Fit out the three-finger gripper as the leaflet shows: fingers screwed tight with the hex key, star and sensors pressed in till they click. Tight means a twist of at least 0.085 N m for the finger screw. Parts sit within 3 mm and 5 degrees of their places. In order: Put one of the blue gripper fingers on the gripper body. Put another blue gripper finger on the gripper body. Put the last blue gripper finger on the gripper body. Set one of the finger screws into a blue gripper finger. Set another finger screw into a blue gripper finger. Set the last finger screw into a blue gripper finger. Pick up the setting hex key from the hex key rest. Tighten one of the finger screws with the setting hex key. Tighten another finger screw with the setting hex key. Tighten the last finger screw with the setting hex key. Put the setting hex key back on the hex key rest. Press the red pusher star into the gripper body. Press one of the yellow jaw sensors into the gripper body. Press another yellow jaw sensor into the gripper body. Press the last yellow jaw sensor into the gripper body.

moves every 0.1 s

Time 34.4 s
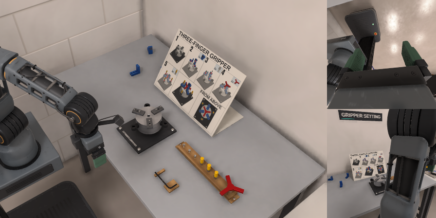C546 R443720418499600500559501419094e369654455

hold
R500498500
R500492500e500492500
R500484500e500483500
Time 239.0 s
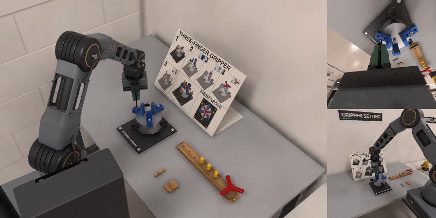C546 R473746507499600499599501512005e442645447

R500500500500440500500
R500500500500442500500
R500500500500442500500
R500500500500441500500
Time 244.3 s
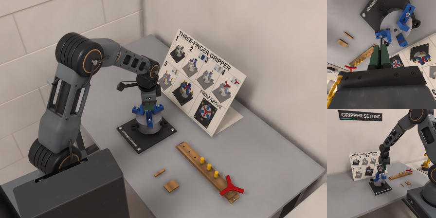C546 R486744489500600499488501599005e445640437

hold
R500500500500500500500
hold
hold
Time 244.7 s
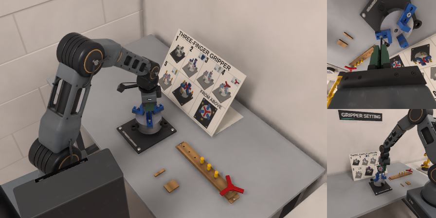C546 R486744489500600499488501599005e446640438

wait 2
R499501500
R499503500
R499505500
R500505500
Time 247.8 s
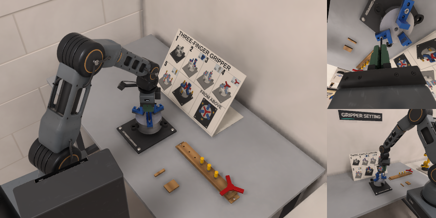C546 R486745489500600499502501600005e446641438

R500500500500470500500
R500500500500477500500
hold
R500502500
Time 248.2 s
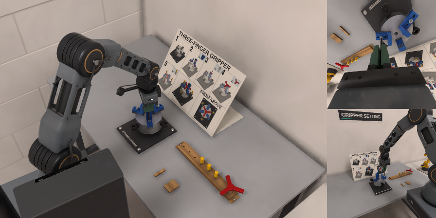C546 R486745489500600499473501596005e446641438

R500503500
hold
R500503500500500501500
hold
hold
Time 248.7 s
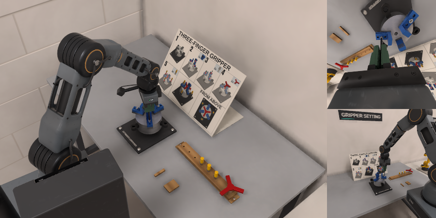C546 R486745489500600499473501596005e446641438

R499501500
R499499500
hold
R500500500500502500500
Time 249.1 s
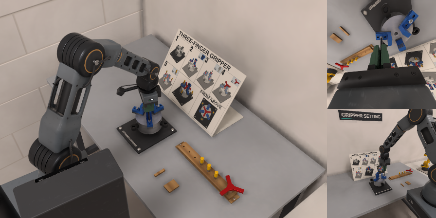C546 R486745489499600499473501596005e446641438

R500500500500513500500
R500500500500525500500
R500500500500531500500
R500500500500529500500
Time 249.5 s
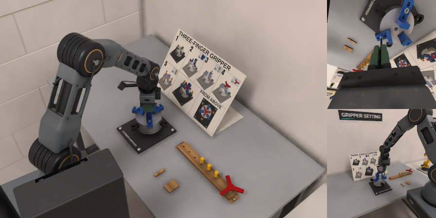C546 R486745489500600499504501600005e446641438

R500500500500518500500
hold
R500502500
R500503500
hold
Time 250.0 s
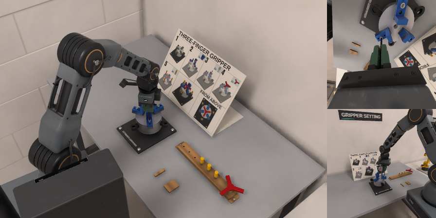C546 R486745489500600499519501598005e446641438

hold
R499501500
R499499500
hold
R500500500500502500500
R500500500500512500500
R500500501500522500500
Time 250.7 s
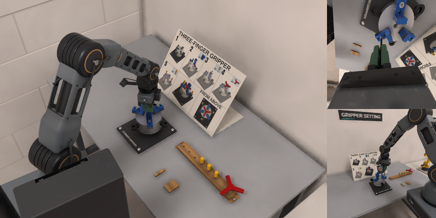C546 R486745489500600499527501596005e446641438

R500500500500526500500
R500500500500525500500
R500500500501516500500
hold
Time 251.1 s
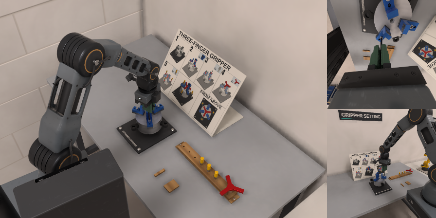C546 R486745489500600499557501582005e446641438

R500502500
R500503500
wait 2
R499501501
R499500501
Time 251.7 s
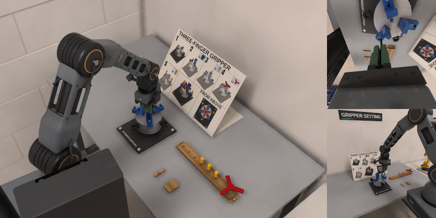C546 R486745489500600499558500582005e446641438

R500499501500500501500
R500500501500498501500
R500500500500485500500
R500500500500474500500
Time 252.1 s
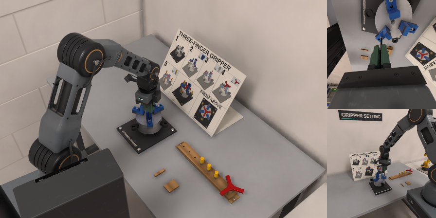C546 R486745489499600499550501587005e446641438

R499500500500481500500
R500501500
R500502500
R500503500
hold
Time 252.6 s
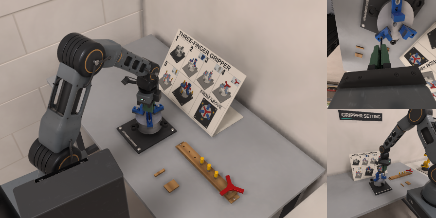C546 R486745489500600499534501594005e446641438

hold
R499501500
R499500500
hold
R499499501500501500500
R500500501500506500500
R500500500500510501500
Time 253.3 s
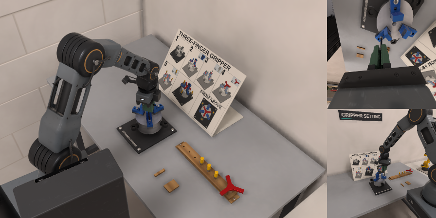C546 R486745489500600499540501592005e446641438

R500500500501508501500
R500501500
R500502500
R500503500
hold
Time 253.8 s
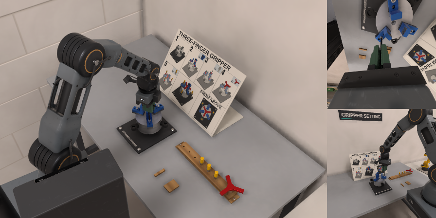C546 R486745489499600500544500590005e446641438

R499503501
hold
R499503501500500500500
hold
hold
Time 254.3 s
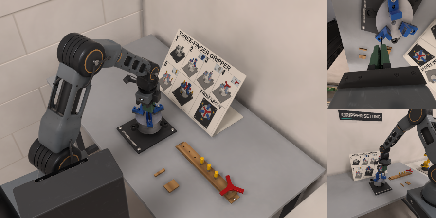C546 R486745489500600499545501590005e446641438

R499501501500504501500
R499499501500508501500
hold
R500499500
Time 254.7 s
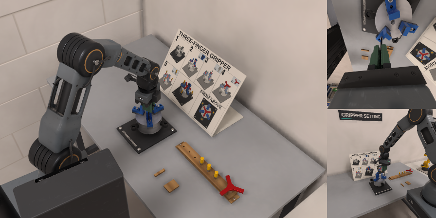C546 R485745489499600499551501586005e446641438

hold
hold
hold
R500501500
R501502500
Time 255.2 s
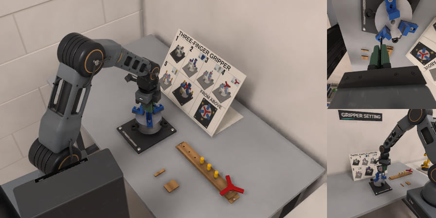C546 R486745489499600499551501586005e446641438

R501503500
R500504500
hold
R500500500
hold
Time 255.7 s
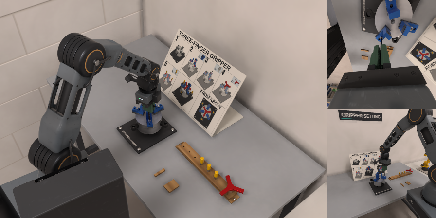C546 R486745489499600499551501586005e446641438

hold
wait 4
R500499500
hold
R500500500500502500500
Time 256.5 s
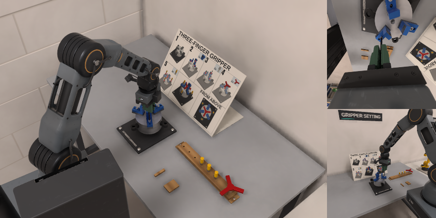C546 R486745489499600499551501586005e446641438

R500500500500509500500
R500500500500515500500
R500500500500512500500
hold
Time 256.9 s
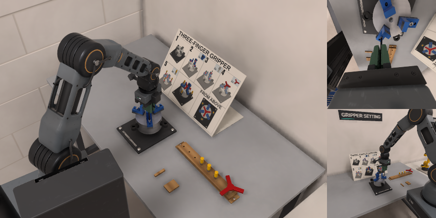C546 R486745489499600499563501578005e446641438

R500501500
R500503500
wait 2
R500501500
R500499500
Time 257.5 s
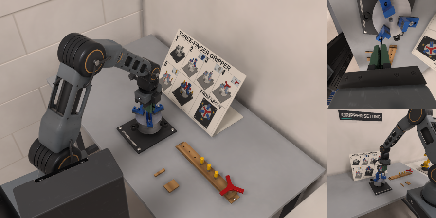C546 R486745489499600499564501577005e446641438

hold
R500499500500497500500
R500500501500482500500
R500500501500470500500
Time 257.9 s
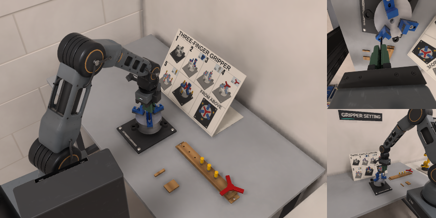C546 R486745489499600499549501587005e446641438

R500500500500477500500
hold
R500502500
R500503500
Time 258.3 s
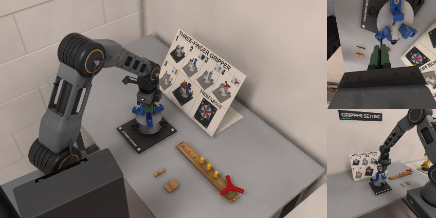C546 R486745489499600499537501593005e446641438

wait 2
R500501500
R500499500
hold
R500499500500502500500
R500500500500513500500
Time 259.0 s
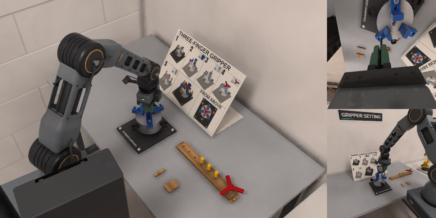C546 R486745489499600499538501592005e446641438

R500500500500525500500
R500500500500530500500
R500500500500529500500
R500500500500518500500
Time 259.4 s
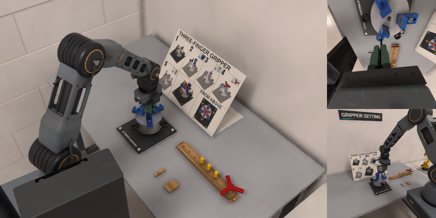C546 R486745489499600499571501570005e446641438

hold
R500501500
R500503500
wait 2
R500501501
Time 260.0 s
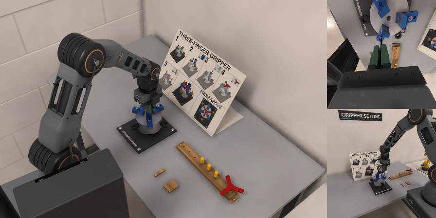C546 R486745489499600499575501566005e446641438

R500499501
hold
R500499500500502500500
R500500500500512500500
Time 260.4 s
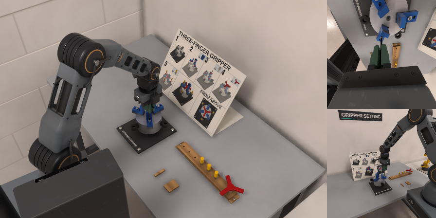C546 R486745489499600499577501564005e446641438

R500500500500522500500
R500500500500527500500
R500500500500526500500
R500500500500516500500
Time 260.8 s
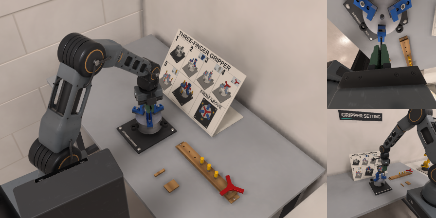C546 R486745489499600499594501534005e446641438

hold
R500502500
R500503500
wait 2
R500501501
R500499501
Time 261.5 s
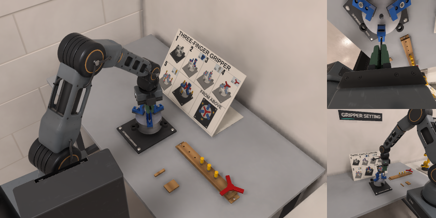C546 R486745489499600499596501530005e446641438

hold
R500499500500497500500
R500500500500485500500
R500500500500475500500
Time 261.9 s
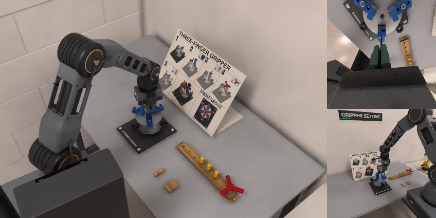C546 R486745489499600499592501539005e446641438

R500500500500482500500
hold
R500502500500499500500
R500503500
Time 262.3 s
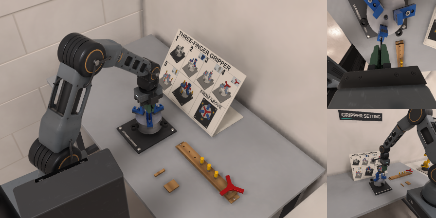C546 R486745489499600499585501553005e446641438

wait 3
R500501500
R500502501
R499502501
hold
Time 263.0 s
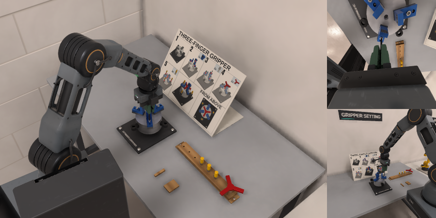C546 R486746489499600499585501553005e447641439

R500503500501500500500
hold
R500500501500500500500
R500500501
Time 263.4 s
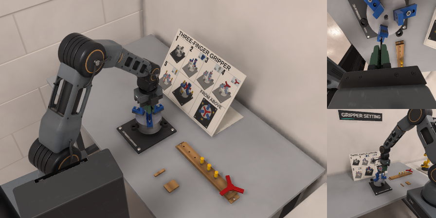C546 R486746489499600499585501553005e447641439

hold
hold
hold
hold
R500500500501523500500
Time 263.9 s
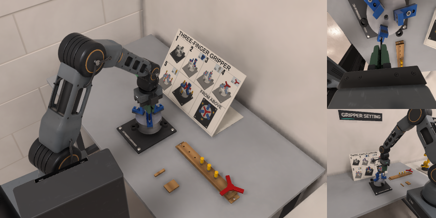C546 R486746489499600499585501553005e446641439

R500500500501546500500
R500500500500553500500
R500500501500554500500
R500500501500555500500
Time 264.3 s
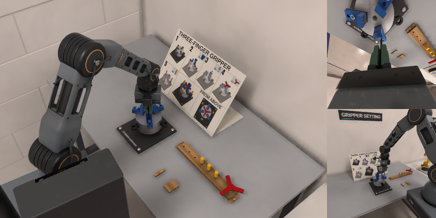C546 R486746489499600499600501493005e446641439

R500500501500555500500
R500500501500555500500
R500500501501554499500
R500500500501554499500
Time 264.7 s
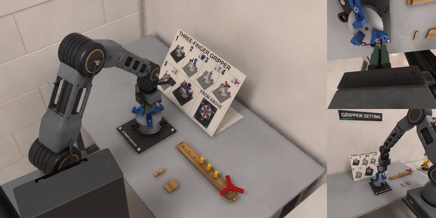C546 R486746489499600499562500421005e446641439

R501500500501555500500
R501500500500555500500
R501500501500555500500
R500500500500554499500
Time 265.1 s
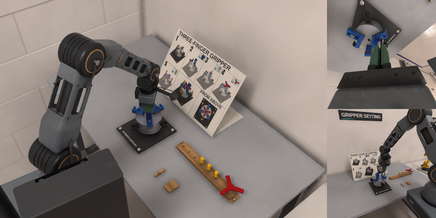C546 R486746489499600499484499401005e447641439

R500500500500555499500
R500500500500555500500
R501500500500555500500
R500500500500555500500
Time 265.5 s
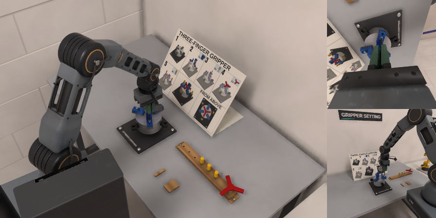C546 R486746489499600499417499444005e447641439

R500500500500555500500
R500500500500555500500
R500499500500550500500
R500497500500531499500
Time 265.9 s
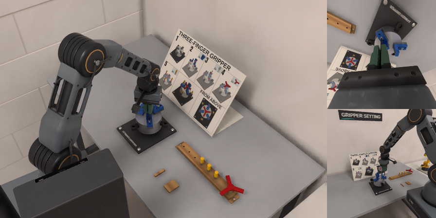C546 R486746489499600500405499531005e446641438

R500495500500507499500
R500496500500477500500
R500499500500453500500
R500500500500443500500
